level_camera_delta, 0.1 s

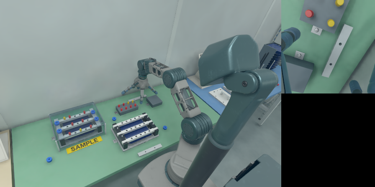R 77 855 1006, -2 100 3, -13 -4 99, 140, tips 0 -79 157, 124 0 138, 0 80 158, -124 0 139. Base. Camera 921, 6 64 76, 100 -10 0

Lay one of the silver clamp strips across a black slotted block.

R497497505499488499478t500512500i500500500m500488500r500500500 B500500500
